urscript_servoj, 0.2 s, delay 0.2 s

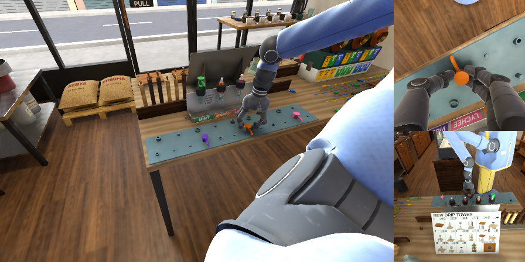R joints 18 120 -43 124 -53 13 77, 402 -696 830, 5 3 -100, 82 57 5, 19, tips 0 -21 177, 15 20 178, -15 20 178. Torso joints 551. Base. Camera 112 -68 1374, 54 -52 -66, -70 -71 0
servoj([0.3093, 2.0990, -0.7426, 2.1623, -0.9273, 0.2199, 1.3519])
rq_move(224)
set_thumb([0.000, -0.021, 0.177])
set_index([0.015, 0.020, 0.178])
set_middle([-0.015, 0.020, 0.178])
set_torso([0.551])
set_base([0.000, 0.000, 0.0000])

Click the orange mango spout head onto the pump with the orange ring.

rq_move(255)
set_thumb([0.000, -0.017, 0.176])
set_index([0.015, 0.017, 0.177])
set_middle([-0.015, 0.017, 0.177])
set_base([0.000, 0.000, -0.0001])
